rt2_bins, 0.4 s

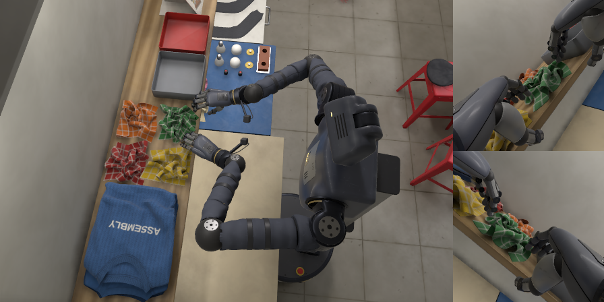R 542 -218 439, 57 10 -82, 79 23 57, 55, tips 15 12 124, 21 81 125, 4 82 125, -13 82 121, -27 85 109. L 539 -67 435, 51 -19 -84, -74 39 -54, 68, tips 15 -5 124, 21 -88 125, 4 -88 125, -13 -89 121, -27 -89 109. Base. Camera 323 505 1784, 6 -39 -92, -98 -19 1

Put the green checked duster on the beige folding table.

0 128 129 123 128 128 128 110 128 128 128 128 128 128 128 128 128 128 128 128 128 128 128 128 128 123 128 128 128 75 128 128 128 128 128 128 128 128 128 128 128 128 128 128 128 128 128 128
